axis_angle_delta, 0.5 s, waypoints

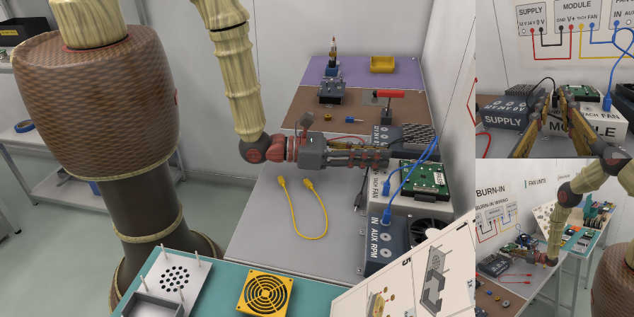R 670 -336 76, 97 -25 -6, -25 -97 2, 21. Base. Camera 351 -932 541, 1 81 -58, 99 -8 -10

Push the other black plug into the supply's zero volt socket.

position: -6.0 1.1 1.6; rotation: 0.82 0.50 0.28 9.9
base: 0.0 0.0 0.0
